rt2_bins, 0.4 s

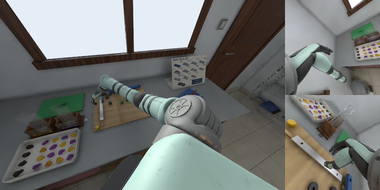R 595 -236 875, -1 0 -100, 54 84 0, 33, tips 12 16 104, 20 62 105, 5 62 106. L 388 329 1344, 0 0 -100, -100 0 0, 81, tips 13 10 103, 18 -89 104, 3 -90 105. Base. Head -52 44. Camera 73 -63 1449, 40 -57 -72, -79 -62 5

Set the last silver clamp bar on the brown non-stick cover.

0 128 128 123 128 128 128 150 128 128 128 128 128 128 128 128 128 127 128 128 128 128 128 0 128 128 128 128 128 128 128 128 128 128 128 128 128 128
